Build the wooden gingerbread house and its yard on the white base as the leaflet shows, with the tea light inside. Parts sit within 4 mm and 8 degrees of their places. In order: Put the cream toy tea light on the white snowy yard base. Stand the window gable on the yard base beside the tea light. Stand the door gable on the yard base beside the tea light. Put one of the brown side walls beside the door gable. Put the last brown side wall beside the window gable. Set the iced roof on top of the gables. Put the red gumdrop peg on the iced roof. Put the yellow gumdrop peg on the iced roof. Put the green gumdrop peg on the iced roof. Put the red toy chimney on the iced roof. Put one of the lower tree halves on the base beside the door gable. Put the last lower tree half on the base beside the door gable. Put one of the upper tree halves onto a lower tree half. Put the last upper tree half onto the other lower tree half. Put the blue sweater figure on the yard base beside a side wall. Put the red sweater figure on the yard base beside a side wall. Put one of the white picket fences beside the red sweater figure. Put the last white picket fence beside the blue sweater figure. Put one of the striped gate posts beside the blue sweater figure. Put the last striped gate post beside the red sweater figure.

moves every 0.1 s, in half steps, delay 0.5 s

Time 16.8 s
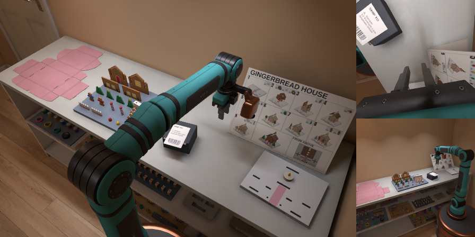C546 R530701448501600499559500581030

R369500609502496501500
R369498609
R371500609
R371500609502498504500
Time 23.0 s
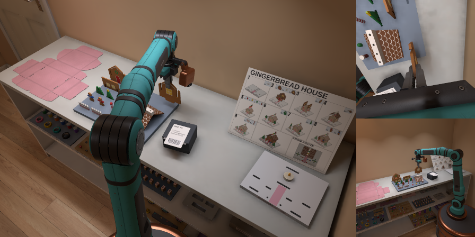C546 R484705491500600500556500583005

R634498395498504499500
R632498396
R632498396499504497500
R632498396
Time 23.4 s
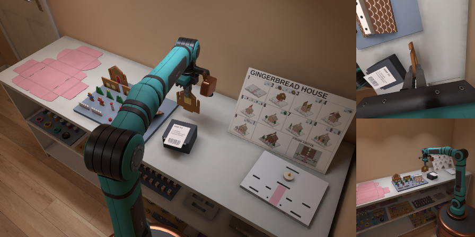C546 R503705477499600501557500582005

R634498395
R634496395499504497500
R634498395
R634498395
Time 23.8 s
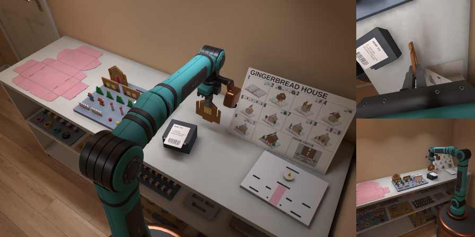C546 R524705460499600500558500581005

R634498395498502499500
R635498396498502499500
R634500397497504498500
R632502396
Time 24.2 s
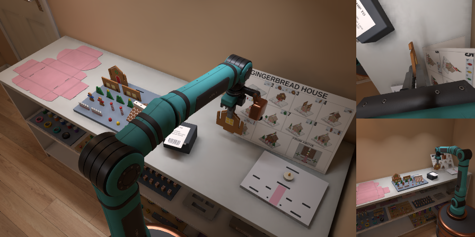C546 R548705441499600501560500580005

R632502396
R626504399499502497500
R620508405
R600510420
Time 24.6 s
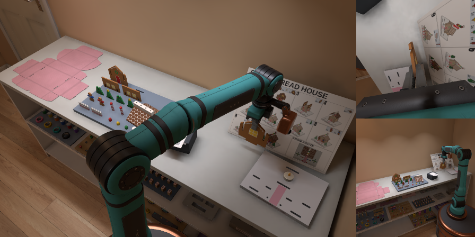C546 R569705425499600501561500580005

R578514437498502499500
R550520461
R526526479
R510520492
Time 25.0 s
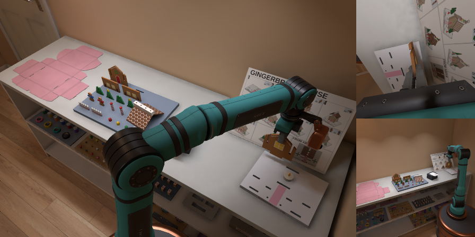C546 R590706409500600500562500579005

hold
R498504499
R498500499
hold
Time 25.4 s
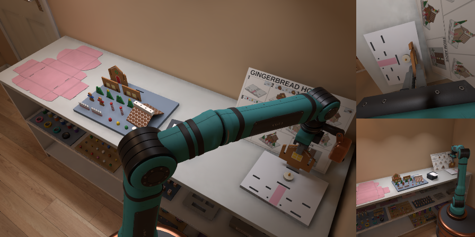C546 R600709401500600500562500578005

hold
hold
hold
R496496499
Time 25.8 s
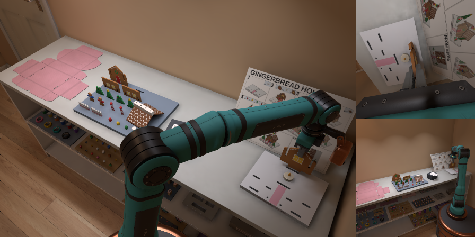C546 R601711400500600499562500578005

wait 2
R496500499
R496504499
R496508499
R497510498
R498512499
